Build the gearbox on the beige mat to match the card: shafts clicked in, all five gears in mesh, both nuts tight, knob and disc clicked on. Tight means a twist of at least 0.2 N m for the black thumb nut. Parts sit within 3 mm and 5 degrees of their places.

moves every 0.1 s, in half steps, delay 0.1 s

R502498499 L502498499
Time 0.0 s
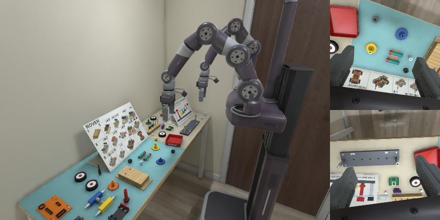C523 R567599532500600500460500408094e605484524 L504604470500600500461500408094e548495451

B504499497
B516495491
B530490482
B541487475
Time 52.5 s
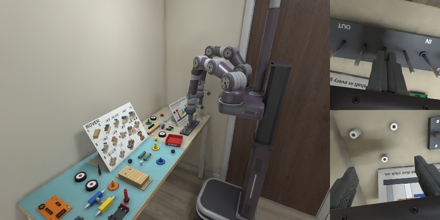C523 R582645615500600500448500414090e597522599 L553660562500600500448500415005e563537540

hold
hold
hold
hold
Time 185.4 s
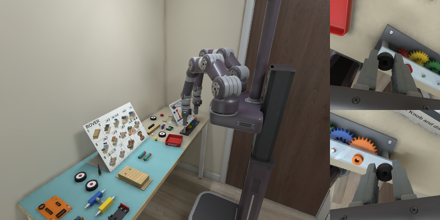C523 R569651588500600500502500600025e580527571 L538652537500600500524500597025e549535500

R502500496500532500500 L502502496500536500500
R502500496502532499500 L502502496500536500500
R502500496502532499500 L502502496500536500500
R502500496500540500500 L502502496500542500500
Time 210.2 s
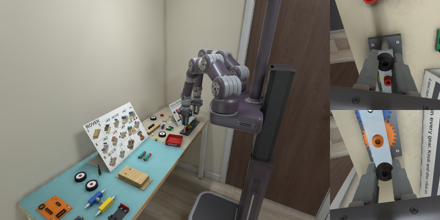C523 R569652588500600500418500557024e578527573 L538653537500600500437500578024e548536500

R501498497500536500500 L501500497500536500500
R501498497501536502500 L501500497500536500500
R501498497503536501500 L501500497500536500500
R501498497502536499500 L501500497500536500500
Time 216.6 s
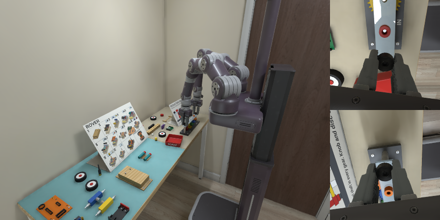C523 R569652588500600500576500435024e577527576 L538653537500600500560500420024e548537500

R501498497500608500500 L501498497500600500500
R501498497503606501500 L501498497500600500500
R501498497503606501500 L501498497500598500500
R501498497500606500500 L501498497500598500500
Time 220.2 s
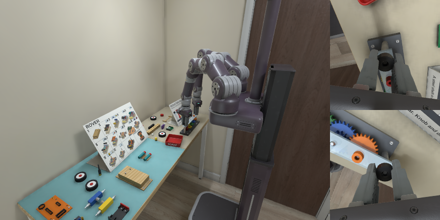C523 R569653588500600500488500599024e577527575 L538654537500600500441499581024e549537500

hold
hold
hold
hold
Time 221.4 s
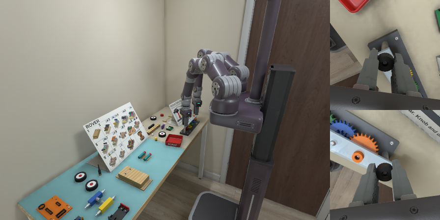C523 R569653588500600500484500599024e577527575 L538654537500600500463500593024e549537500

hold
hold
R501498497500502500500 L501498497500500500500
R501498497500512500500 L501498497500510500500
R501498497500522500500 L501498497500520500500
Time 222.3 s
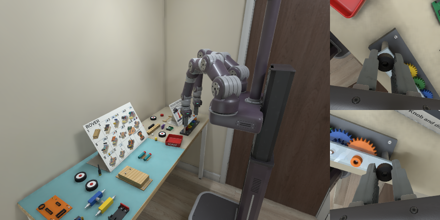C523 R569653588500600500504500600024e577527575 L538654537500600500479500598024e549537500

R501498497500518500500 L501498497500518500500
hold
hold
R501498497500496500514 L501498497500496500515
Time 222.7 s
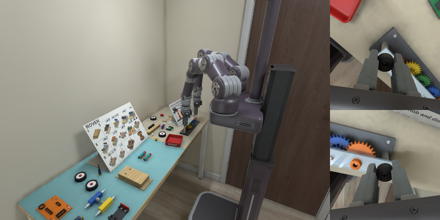C523 R569653588500600500513500599024e577527575 L538654537500600500489500599024e549537500

R501498497500482500510 L501498497500484500510
R501494497500448500500 L501496497500454500500
R501490497500416500500 L502492499501426502500
R501490497500404500500 L501490497501412502500
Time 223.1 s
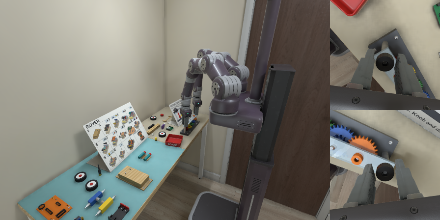C523 R569652588500600500485500599034e578527575 L538653537500600500464500593034e549537500

R502490499500402500500 L502488496502410499500
R502488499500398500500 L501488497502408499500
R501488497500398500500 L501490497500408500500
R501490497500400500500 L501490497500410500500
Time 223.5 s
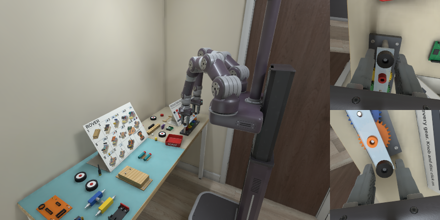C523 R569650588500600500421500562034e578525574 L538651537499600501413499550034e549535500

R501490497500402500500 L502490499500410500500
R501488497500400500500 L501490497500408500500
R501488497500400500500 L501488497500408500500
R501490497500400500500 L501488497502408499500
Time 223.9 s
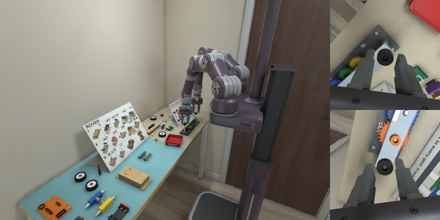C523 R569648588500600500400500491034e578524574 L538649537499600500401499483034e549533500

R501490497500400500500 L501490497502410499500
R501490497500398500500 L501490497500410500500
R501490497500406500500 L501490497500416500500
R502492499500442500500 L502492499500446500500
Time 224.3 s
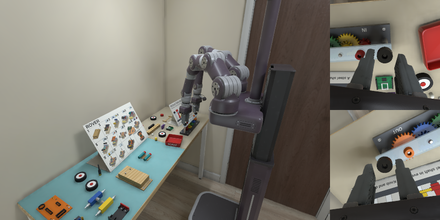C523 R569646588500600500439500421034e579522573 L538647537500600500439500421034e549531499

hold
R501498497
hold
hold
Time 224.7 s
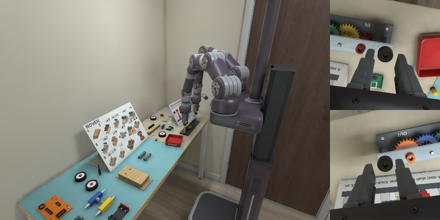C523 R569646588500600500447500415034e579521573 L538647537500600500446500416034e549531499

hold
R501470497 L501476497
R501438497 L501452497
R501416497 L501432494
R501408497 L501424494
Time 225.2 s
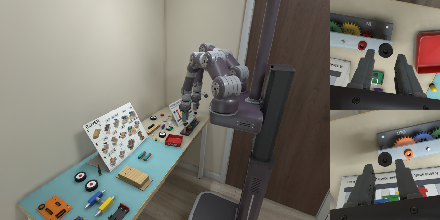C523 R569640588500600500447500415034e580516571 L538642537500600500446500416034e549527498

R502420499 L501434497
R502442499 L501454497
R500468500 L501476497
hold
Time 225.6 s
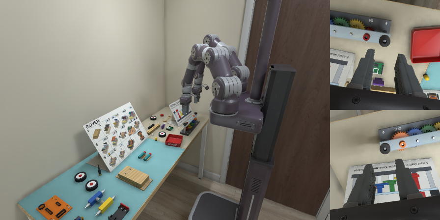C523 R570624587500600500447500415034e584503564 L538629536499600501446500416034e550517494

hold
hold
hold
B505495500
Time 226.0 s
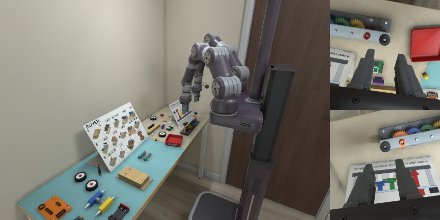C523 R569622588500600500447500415034e585502563 L538628537500600500446500416034e551516493

B514486500
B523476500
B531467499
B537461499
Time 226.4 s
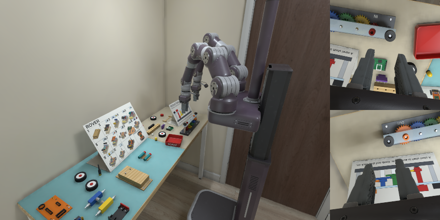C523 R568621594500600501447500416034e583502571 L537627542499600501446501416034e549516501

B541457499
B541456500
B540458500
B537461499
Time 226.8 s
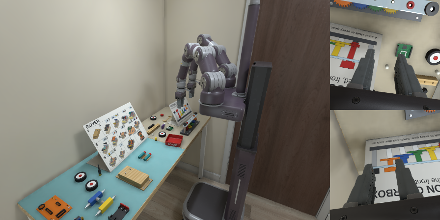C523 R563623620500600500446500416034e578502595 L531628569500600500446500416034e544516525

B531468499
B523476500
B513486500
hold
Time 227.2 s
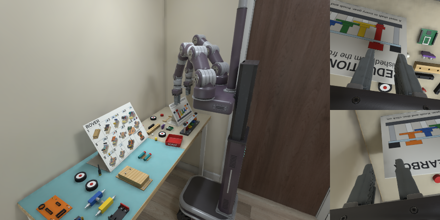C523 R558623640500600499446499416034e574501614 L527628588500600500446500416034e539516544

hold
hold
hold
hold
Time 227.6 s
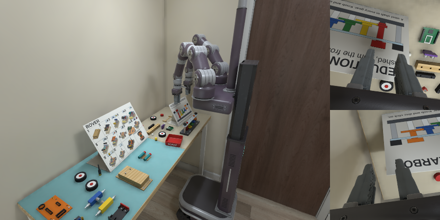C523 R559622639500600500446500416034e573502616 L527627588500600501446500416034e539516546

hold
hold
hold
hold
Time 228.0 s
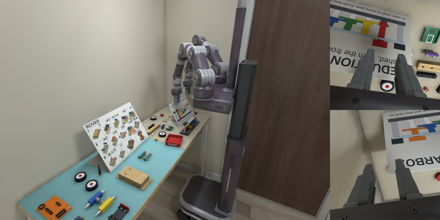C523 R558623641500600500446500416034e573502616 L527628590500600500446500416034e539516546

L501498497
R491498497500506500500 L498500489
R466496489500518500500 L488504465
R442494479500532500500 L478508435
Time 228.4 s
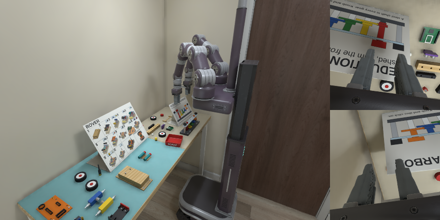C523 R558622640500600500445500417034e573502616 L527628588500600500446500416034e539516546

R421494469500544500500 L471512414
R410494466500552500540 L470514402
R408496468500554500540 L470514402500498500500
R408500470501552502538 L470514405
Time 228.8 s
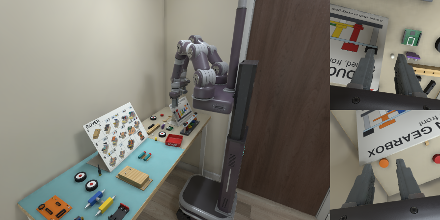C523 R539621634501600500419501442067e561504609 L520631569500600501446501416034e532511537

R408504470501554502500 L469514403
R408512468499554503500 L469514400
R412526470499550503500 L470514402
R416540472499546503500 L469516403498498501500
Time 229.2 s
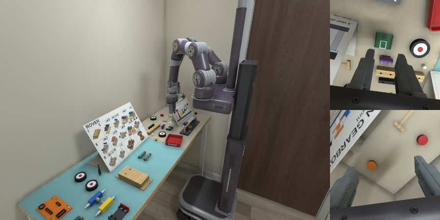C523 R522623629501600500403501474090e552508604 L514634551500600501447501415034e526510531

R423554472501542502500 L468516401
R428562476501540502500 L468514401
R432564478499538503500 L469514403
R439558478501534504500 L469516403
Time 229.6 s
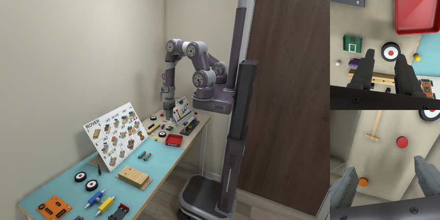C523 R504634623501600500400501507090e541522601 L507638530499600501447500415034e516511522

R452546482502528503500 L467514404
R469528490501518502500 L468512406
R487512494499508503500 L468510406498498501500
R499504498 L468510413
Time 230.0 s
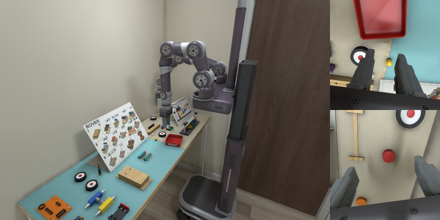C523 R493644619501600500404501527090e535535599 L501642509500600501447501415034e508514505

L473506431
L480504456
L488500479
hold
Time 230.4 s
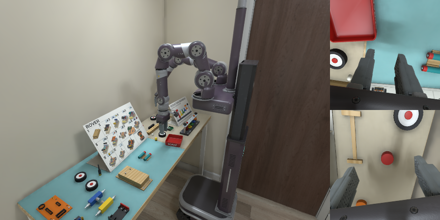C523 R493645619500600500404500528090e535536599 L496644493500600501448501415034e504517491

hold
hold
hold
hold
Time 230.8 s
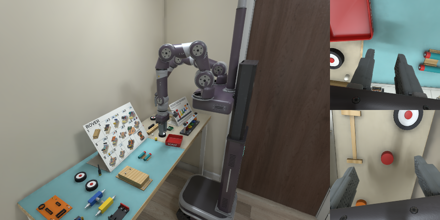C523 R493645619500600500404500528090e535536599 L495644493500600500448500415034e505517491

R501498502 L500498500
hold
hold
hold
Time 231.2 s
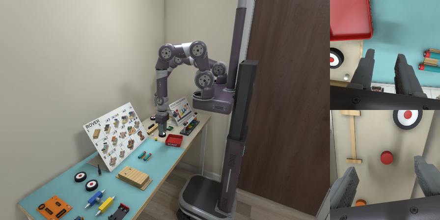C523 R493645619500600500404500528090e535536599 L495644493500600500448500415034e505517491

R506518513500500500460
R509542525500500500460
R511558527500500500460
R510566522501500502488
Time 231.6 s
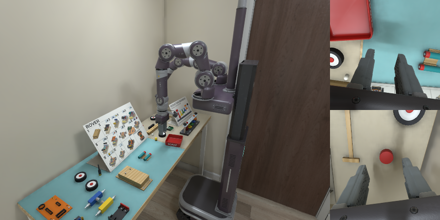C523 R494651623500600499404500528045e535541601 L495644493499600500448500415034e505517491

R508574512
R504576502
R502564499
R502544499
